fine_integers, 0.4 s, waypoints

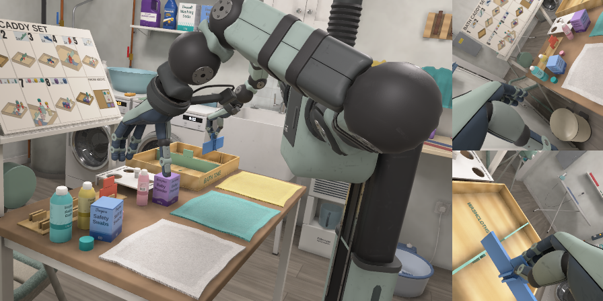R 300 -597 146, -1 0 -100, 96 -28 -1, 0, tips 14 33 104, 18 45 105, 3 43 104, -10 39 102. L 409 275 285, 0 0 -100, -76 64 0, 81, tips 13 10 103, 18 -89 104, 3 -89 105, -11 -90 102. Base. Camera 309 889 480, -4 -97 -25, -99 1 12
29977,-59660,14606,-25126,-18822,168,0,1391,3266,10357,1812,4474,10534,325,4276,10395,-1000,3946,10161,40890,27542,28470,-13249,28479,37,8060,1261,1029,10332,1774,-8899,10427,337,-8948,10526,-1056,-9013,10209,0,0,0

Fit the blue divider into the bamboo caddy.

28676,-62278,12955,-25156,-18815,157,0,1438,6566,8359,1512,2176,9234,400,3820,10151,-887,3333,9811,40837,27573,28486,-13252,28484,20,8060,1261,1027,10332,1774,-8898,10427,337,-8947,10526,-1056,-9013,10209,-29,5,3
